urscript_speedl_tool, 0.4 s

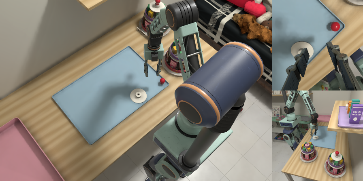R 112 1231 807, 2 98 -20, 100 0 8, 48. Base. Camera 1374, 2 87 49, 100 -2 0

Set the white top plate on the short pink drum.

speedl(in_tool([-0.092, -0.152, 0.137, -0.04, -0.15, -0.17]), a=5)
rq_move(165)
set_base([0.000, 0.000, 0.000])
